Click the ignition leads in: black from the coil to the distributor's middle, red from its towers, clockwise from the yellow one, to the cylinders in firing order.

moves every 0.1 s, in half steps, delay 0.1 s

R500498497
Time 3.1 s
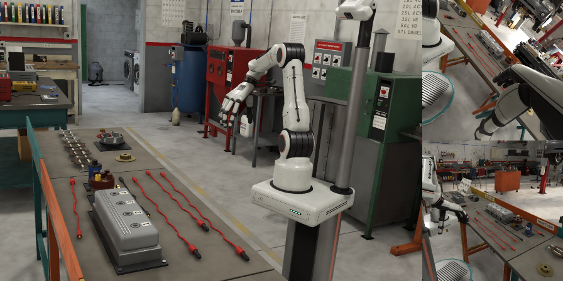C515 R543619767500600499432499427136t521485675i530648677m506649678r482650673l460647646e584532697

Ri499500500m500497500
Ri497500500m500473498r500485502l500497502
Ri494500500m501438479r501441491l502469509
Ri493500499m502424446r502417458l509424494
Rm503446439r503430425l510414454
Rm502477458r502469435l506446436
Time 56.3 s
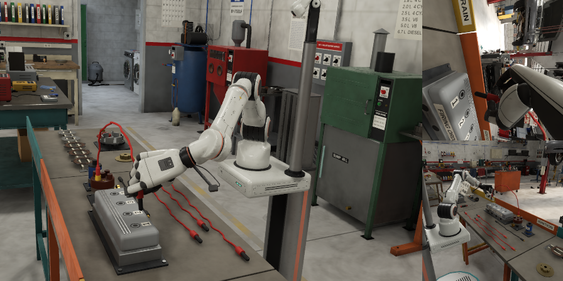C515 R451636567446562557425496434006t524546654i526582657m509564589r485561579l469560572e536567649

R493544504514504504500
R498542504
R498532504
R500516503t503515494
Rt502510496i501490495
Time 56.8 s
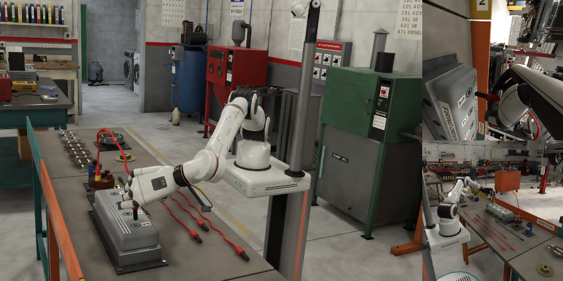C515 R449646568447555565423501436006t524546654i526582657m509564589r485561579l469560572e535575645

Rt502507498i501493497
hold
hold
R501498504
hold
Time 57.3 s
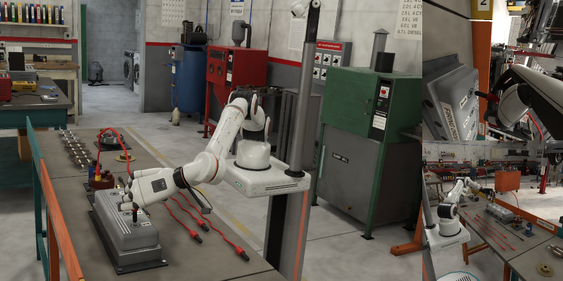C515 R449646568447555565423500436007t525545655i526582657m509564589r485561579l469560572e535575645

R501498504
R502500506
R504502507
R504500507
R502502506
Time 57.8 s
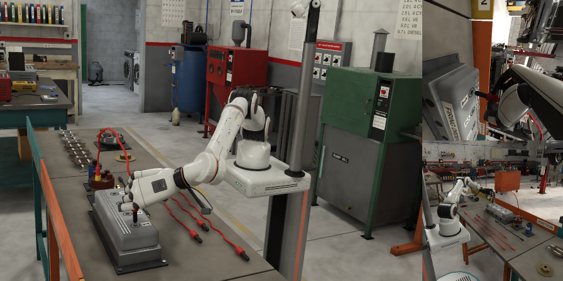C515 R449647568447555565423500436007t525545655i526582657m509564589r485561579l469560572e535574645

R501508504
R500514503
R500512503
R503510503503500503500
R504510499507500505500
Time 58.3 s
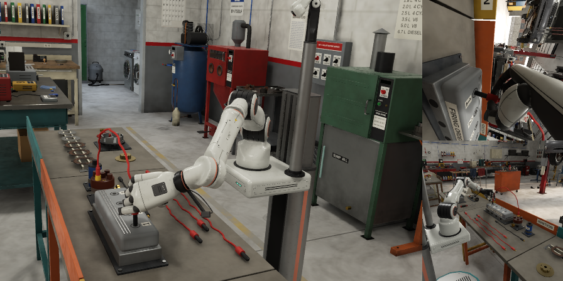C515 R449650569447555565423500436007t525545655i526582657m509564589r485561579l469560572e535576644

R506510498507500505500
hold
R503498503501498502500
Rt500507497
R500496503
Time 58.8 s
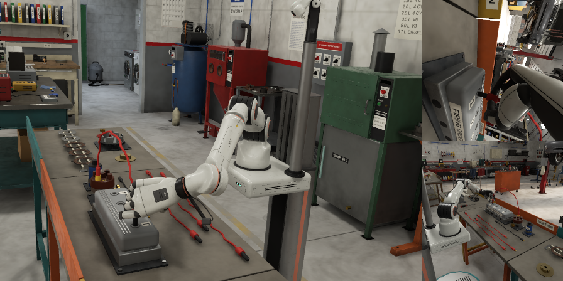C515 R450651568445550567423501436007t526545655i526582657m509564589r485561579l469560572e536578643

R500498503498500501500
R500502503497500503500i501492496
R503506503495500504500
R503508503497500505500
R503508503497500505500
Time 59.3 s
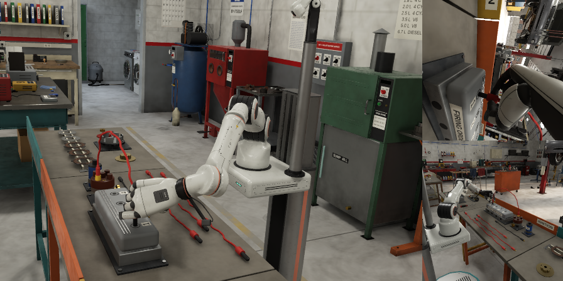C515 R450653568444551565423498436007t525545654i526582657m509564589r485561579l469560572e536578643

R501510504495500504500t501508498
R501510504497500503500t502510497i501490495
Rt503511496i502489494
Rt504513495i503487493
R501506504500500500500t504514495i503486493
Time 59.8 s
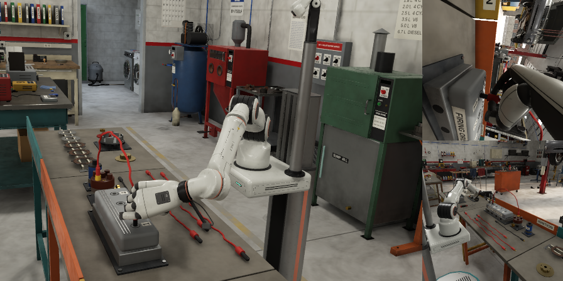C515 R450653568442551564424494436006t523546654i526582657m509564589r485561579l469560572e536578643

Rt504515495i503485492
Ri502485492
hold
R501504504497500503500t504523490i503477486m500500501
R501510504495500507500t505528486i505473482
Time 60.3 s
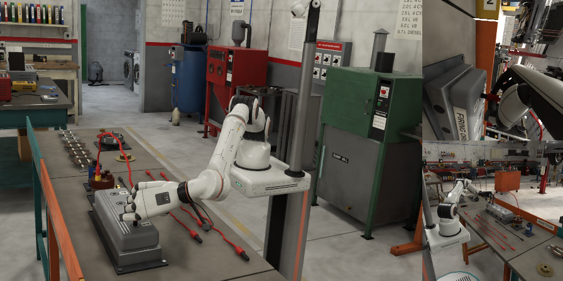C515 R450654568442551564424493436006t524546654i526582657m509564589r485561579l469560572e536578643

R501514504492500509500t505529486i505472482
R501516504492502509500
R500520503492502509500t507528487
R500524503494500508500
R498528504495500507500t507528487m500500499
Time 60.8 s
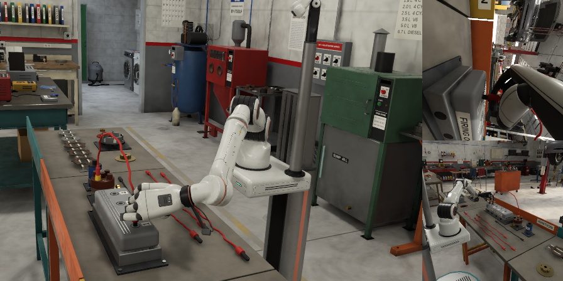C515 R450656568438550560424482437005t520547653i526582656m509564590r485561579l469560572e537579642

R498532504
R498536504
R498540504
R498542504
R495542504
